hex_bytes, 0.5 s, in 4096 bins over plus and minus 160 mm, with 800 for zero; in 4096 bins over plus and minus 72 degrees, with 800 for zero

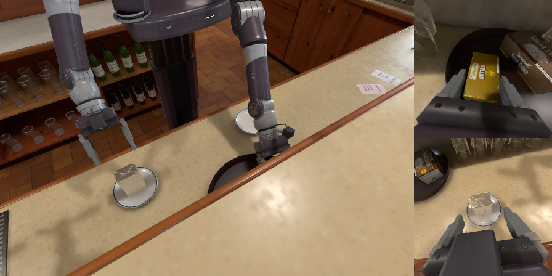R -272 475 317, 34 73 -59, -86 -1 -50, 92. L 215 576 290, 25 59 -76, -95 0 -32, 74. Camera 606, -2 79 61, 100 2 0

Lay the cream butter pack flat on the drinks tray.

8057DDACA80080080005D8BD7DB5348047F7806000
